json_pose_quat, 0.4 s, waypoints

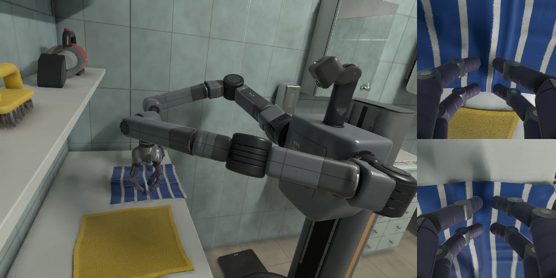R 578 -481 905, 0 0 -100, -100 0 0, 9, tips 22 -14 175, 22 15 175, -22 14 175, -22 -14 175. L 615 -279 903, 0 0 -100, -100 -7 0, 16, tips 22 17 176, 22 -18 176, -22 -18 176, -22 20 176. Camera 690 588 1445, -32 -88 -35, -95 30 11
{"right": {"position": [0.578, -0.481, 0.905], "rotation": [0.001, -0.707, 0.707, 0.001], "gripper": 0.009, "thumb": [0.022, -0.014, 0.175], "index": [0.022, 0.015, 0.175], "middle": [-0.022, 0.014, 0.175], "ring": [-0.022, -0.014, 0.175]}, "left": {"position": [0.615, -0.279, 0.903], "rotation": [0.001, 0.732, -0.682, 0.002], "gripper": 0.016, "thumb": [0.022, 0.017, 0.176], "index": [0.022, -0.018, 0.176], "middle": [-0.022, -0.018, 0.176], "ring": [-0.022, 0.020, 0.176]}}

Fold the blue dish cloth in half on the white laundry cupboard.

{"right": {"position": [0.613, -0.483, 0.906], "rotation": [0.002, -0.706, 0.708, 0.000], "gripper": 0.012, "thumb": [0.022, -0.016, 0.176], "index": [0.022, 0.016, 0.176], "middle": [-0.022, 0.015, 0.176], "ring": [-0.022, -0.016, 0.176]}, "left": {"position": [0.611, -0.280, 0.906], "rotation": [0.000, 0.725, -0.688, 0.002], "gripper": 0.008, "thumb": [0.022, 0.015, 0.176], "index": [0.022, -0.015, 0.176], "middle": [-0.022, -0.016, 0.176], "ring": [-0.022, 0.015, 0.176]}}
